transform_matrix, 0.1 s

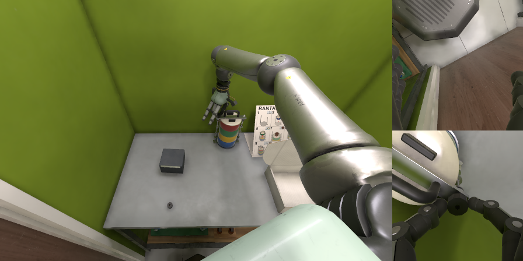R 674 -413 1055, 0 0 -100, -29 96 0, 23, tips 0 -21 145, 23 89 140, 0 20 146, -23 91 139. L 163 196 815, -22 0 -98, -56 82 12, 126, tips 0 76 145, 23 -74 147, 0 -74 147, -23 -74 147. Base. Head -24 46. Camera 128 -34 1603, 63 -28 -72, -41 -91 0
right matrix: -0.956 -0.292 -0.004 0.674 -0.292 0.956 0.001 -0.413 0.003 0.002 -1.000 1.055; gripper: 0.023; thumb: 0.000 -0.021 0.145; index: 0.023 0.089 0.140; middle: 0.000 0.020 0.146; ring: -0.023 0.091 0.139
left matrix: -0.799 -0.561 -0.218 0.163 -0.574 0.819 -0.004 0.196 0.181 0.122 -0.976 0.815; gripper: 0.126; thumb: 0.000 0.076 0.145; index: 0.023 -0.074 0.147; middle: 0.000 -0.074 0.147; ring: -0.023 -0.074 0.147
base: 0.000 0.000 0.000
head: -0.422 0.800

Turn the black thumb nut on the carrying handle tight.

right matrix: -0.824 -0.567 0.004 0.674 -0.567 0.824 -0.001 -0.413 -0.002 -0.003 -1.000 1.055; gripper: 0.025; thumb: 0.000 -0.022 0.145; index: 0.023 0.090 0.140; middle: 0.000 0.021 0.146; ring: -0.023 0.094 0.136
head: -0.420 0.800
